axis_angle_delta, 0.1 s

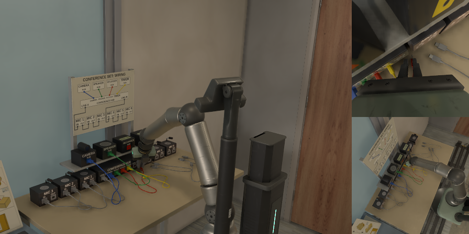R 609 -134 31, 44 -24 -87, -48 -88 0, 11. Base. Camera -650 1101 806, 62 -73 -28, -76 -65 4

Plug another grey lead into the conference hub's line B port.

position: -0.2 -0.9 -0.7
base: 0.0 0.0 0.0
